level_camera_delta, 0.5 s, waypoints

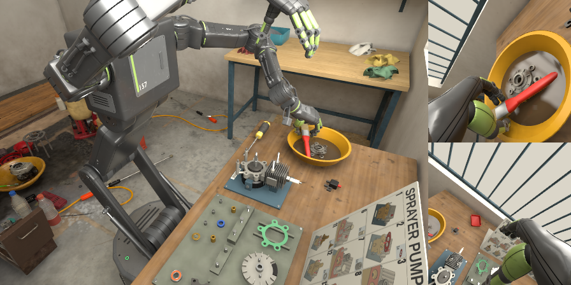R 150 191 609, 0 100 0, 87 0 -49, 96, tips 15 -12 123, 21 106 124, 4 106 125, -13 107 122, -28 104 102. L 340 605 864, 12 95 29, -99 8 14, 33, tips 15 -22 124, 24 -71 125, 6 -71 125, -9 -40 65, -22 -39 59. Base. Camera 1476, -1 60 80, 100 2 0

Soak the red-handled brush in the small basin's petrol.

R500500500 L500504500500500500499t500501500i500500500m500500500r499500501l501500501 B500500500
